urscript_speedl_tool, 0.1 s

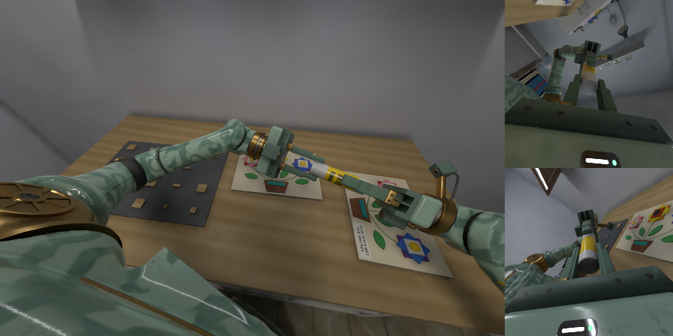R 193 278 210, -85 0 52, 37 70 61, 29. L 137 279 243, 86 -1 -51, 36 -71 61, 30. Base. Head 32 49. Camera 483, 0 75 66, 100 0 0

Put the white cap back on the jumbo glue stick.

speedl(in_tool([0.000, 0.000, 0.000, 0.00, 0.00, 0.00]), a=5) # right
rq_move(139) # right
speedl(in_tool([0.000, 0.000, 0.000, 0.00, 0.00, 0.00]), a=5) # left
rq_move(209) # left
set_base([0.000, 0.000, 0.00])
set_head([0.00, 0.00])
